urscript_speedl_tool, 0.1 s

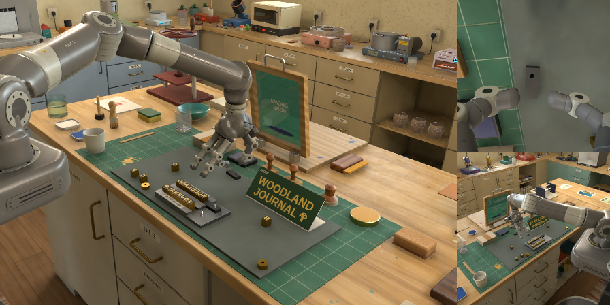R 25 640 1289, -1 100 -1, -83 -2 -55, 32, tips 0 -29 158, 30 124 157, 0 26 160, -30 124 157. Base. Camera 693, 1 42 91, 100 -2 0

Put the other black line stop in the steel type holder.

speedl(in_tool([0.003, -0.002, 0.008, 0.00, 0.00, 0.00]), a=5)
rq_move(202)
set_thumb([0.000, 0.000, 0.000])
set_index([0.000, 0.000, 0.000])
set_middle([0.000, 0.000, 0.000])
set_ring([0.000, 0.000, 0.000])
set_base([0.000, 0.000, 0.00])
